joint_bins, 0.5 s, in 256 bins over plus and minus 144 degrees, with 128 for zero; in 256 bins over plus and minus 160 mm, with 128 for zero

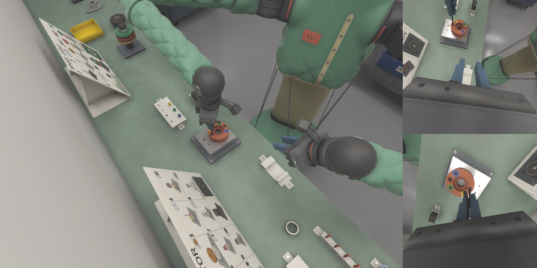R joints 113 54 -110 125 -81 82 141, 621 -218 136, 0 -1 -100, 96 29 0, 4. L joints 70 41 -58 117 -66 79 139, 622 20 209, -28 -65 -71, -91 40 0, 25. Torso joints 607. Base. Camera 1000 23 809, -42 -32 -85, -51 86 -7

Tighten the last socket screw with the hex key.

129 128 128 128 129 128 127 0 128 128 128 128 128 128 128 57 128 128 128 128
